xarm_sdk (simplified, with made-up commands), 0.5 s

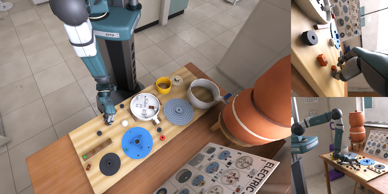R 513 166 38, 57 -18 -80, 60 76 25, 12, tips 17 28 125, 15 67 126, 7 43 74. Base. Camera 732 419 748, -51 -10 -86, -23 97 2
arm.set_servo_cartesian([512.7, 165.6, 38.4, 162.9, 32.8, 132.6])
arm.set_gripper_position(108)
arm.move_thumb(16.8, 27.7, 124.5)
arm.move_index(15.3, 66.8, 125.6)
arm.move_middle(6.5, 43.1, 74.0)
base.move(0.0, 0.0, 0.0)

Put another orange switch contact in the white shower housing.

arm.set_servo_cartesian([511.6, 167.4, 32.2, 179.9, 39.7, 152.8])
arm.set_gripper_position(169)
arm.move_thumb(21.2, 20.7, 125.4)
arm.move_index(14.8, 67.2, 125.4)
arm.move_middle(6.4, 43.3, 73.6)
